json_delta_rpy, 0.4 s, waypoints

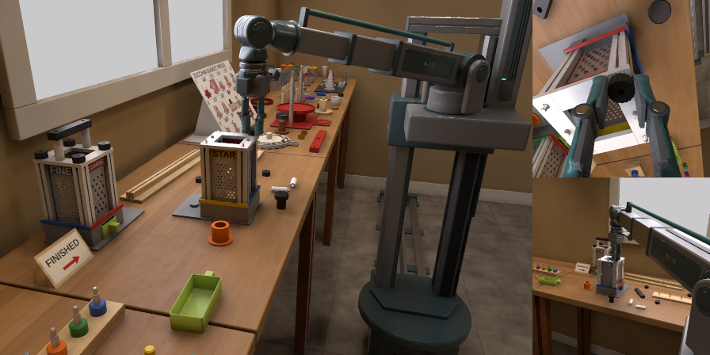R 547 -526 218, 0 0 -100, 29 96 0, 25. Base. Camera 1564 -239 508, -90 -22 -37, -24 97 2

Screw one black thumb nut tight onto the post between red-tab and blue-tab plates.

{"arm": {"position": {"x": 0.0, "y": 0.1, "z": 0.3}, "rotation": {"roll": 0.1, "pitch": 0.1, "yaw": 1.2}, "grip": 0.41}}
